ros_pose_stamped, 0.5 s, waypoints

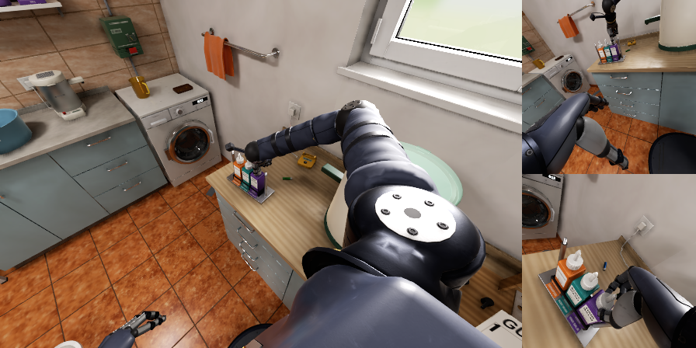R 555 -467 152, 7 3 -100, 47 -88 0, 17, tips 16 23 125, 16 66 125, 7 44 69, -10 41 63, -21 40 56. L 303 120 146, -18 -29 -94, -66 74 -10, 96, tips 15 12 123, 21 -106 124, 4 -106 125, -13 -107 122, -28 -104 102. Base. Head -44 47. Camera 108 -56 776, 49 -47 -73, -69 -72 0
right_pose: {position: {x: 0.5549, y: -0.4670, z: 0.1519}, orientation: {x: -0.969, y: -0.243, z: -0.037, w: 0.007}}
right_gripper: {position: 0.0166}
right_thumb: {thumb_x: 0.0158, thumb_y: 0.0235, thumb_z: 0.1249}
right_index: {index_x: 0.0160, index_y: 0.0660, index_z: 0.1254}
right_middle: {middle_x: 0.0065, middle_y: 0.0442, middle_z: 0.0691}
right_ring: {ring_x: -0.0101, ring_y: 0.0408, ring_z: 0.0625}
right_little: {little_x: -0.0213, little_y: 0.0402, little_z: 0.0564}
left_pose: {position: {x: 0.3029, y: 0.1196, z: 0.1461}, orientation: {x: 0.344, y: -0.923, z: 0.106, w: 0.135}}
left_gripper: {position: 0.0960}
left_thumb: {thumb_x: 0.0150, thumb_y: 0.0120, thumb_z: 0.1231}
left_index: {index_x: 0.0211, index_y: -0.1057, index_z: 0.1242}
left_middle: {middle_x: 0.0040, middle_y: -0.1062, middle_z: 0.1253}
left_ring: {ring_x: -0.0125, ring_y: -0.1069, ring_z: 0.1215}
left_little: {little_x: -0.0281, little_y: -0.1044, little_z: 0.1022}
base: {forward: 0.0000, left: 0.0000, turn_left: 0.000}
head: {pan: -0.766, tilt: 0.821}

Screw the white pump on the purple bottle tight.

right_pose: {position: {x: 0.5551, y: -0.4665, z: 0.1521}, orientation: {x: -0.969, y: -0.243, z: -0.037, w: 0.008}}
right_gripper: {position: 0.0169}
right_thumb: {thumb_x: -0.0004, thumb_y: 0.0253, thumb_z: 0.1240}
right_index: {index_x: 0.0305, index_y: 0.0659, index_z: 0.1255}
right_middle: {middle_x: 0.0065, middle_y: 0.0442, middle_z: 0.0686}
right_ring: {ring_x: -0.0102, ring_y: 0.0407, ring_z: 0.0622}
right_little: {little_x: -0.0212, little_y: 0.0403, little_z: 0.0560}
left_pose: {position: {x: 0.3028, y: 0.1198, z: 0.1461}, orientation: {x: 0.344, y: -0.923, z: 0.106, w: 0.135}}
base: {forward: 0.0001, left: 0.0000, turn_left: 0.000}
